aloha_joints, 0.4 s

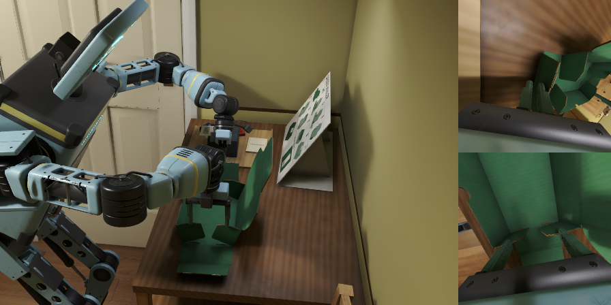R joints 127 26 -103 95 96 -80 -23, 523 -102 91, 2 0 -100, 100 2 2, 94. L joints 112 58 -93 99 111 -61 35, 518 232 62, 2 -53 -85, 4 -85 53, 11. Torso joints 381. Base. Camera 700 -1239 1041, -9 84 -53, 99 12 2
[1.955, 1.016, -1.630, 1.729, 1.936, -1.067, 0.618, 0.10, 2.218, 0.449, -1.803, 1.657, 1.671, -1.390, -0.403, 0.85, 0.381, 0.000, 0.000, 0.000]

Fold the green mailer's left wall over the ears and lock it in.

[2.013, 0.937, -1.605, 1.765, 1.905, -1.092, 0.765, 0.46, 2.194, 0.447, -1.814, 1.647, 1.663, -1.379, -0.430, 0.56, 0.381, 0.000, 0.000, 0.000]
